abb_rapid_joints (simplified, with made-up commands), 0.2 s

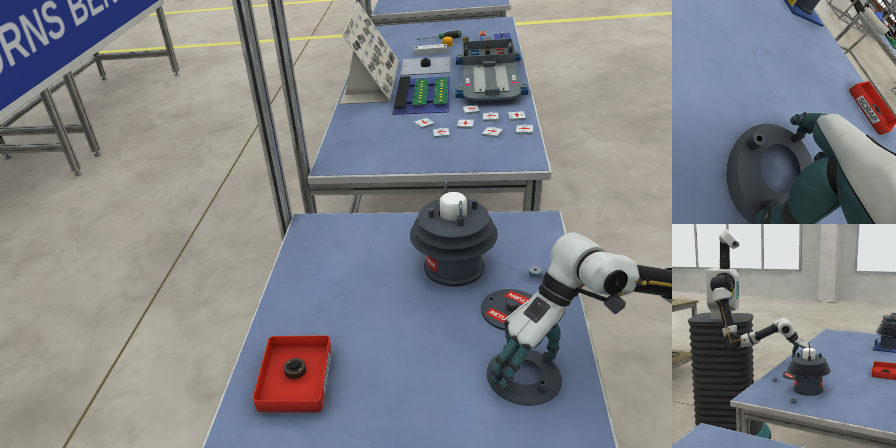R joints 11 14 108 24 -80 -13, 487 -263 29, 0 0 -100, 95 32 0, 96, tips 15 -1 124, 24 125 114, 3 123 123, -10 40 66, -21 39 59. Torso joints 348. Base. Camera 885 477 923, -8 -83 -56, -98 17 -12
MoveAbsJ [11.0,14.4,107.7,24.1,-79.9,-12.8], v10, fine, tool0;
g_MoveTo 96.0;
Set_thumb [15.2,-1.1,124.3];
Set_index [23.8,125.4,114.1];
Set_middle [3.4,123.3,122.7];
Set_ring [-9.5,40.1,65.9];
Set_little [-21.0,39.4,59.2];
Set_torso [347.7];
Set_base [0.0,0.0,0.0];

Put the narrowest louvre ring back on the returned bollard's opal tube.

Set_thumb [15.3,-0.4,124.5];
Set_index [23.9,125.4,114.1];
Set_middle [3.5,108.3,127.7];
Set_ring [-9.6,40.2,65.7];
Set_little [-21.6,39.3,58.5];
Set_base [0.0,-0.2,0.0];
